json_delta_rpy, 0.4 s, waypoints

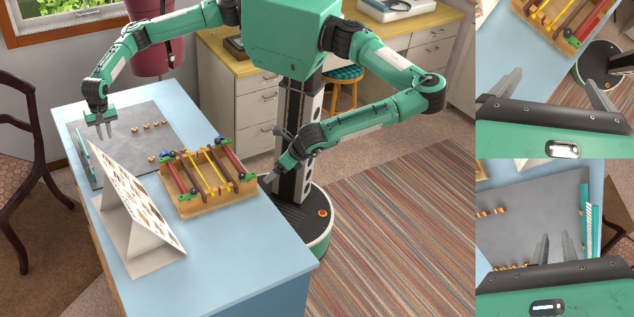R 674 -429 163, 0 1 -100, 86 -52 0, 22. L 561 244 235, -2 -52 -85, -100 3 0, 110. Base. Camera 1602 760 1267, -64 -41 -65, -54 84 0

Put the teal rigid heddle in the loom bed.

{"right": {"position": {"x": 39.2, "y": -100.4, "z": 6.7}, "rotation": {"roll": -0.3, "pitch": -0.4, "yaw": 0.5}}, "left": {"position": {"x": 0.1, "y": -0.2, "z": 0.0}, "rotation": {"roll": -0.1, "pitch": 0.0, "yaw": 0.0}}}
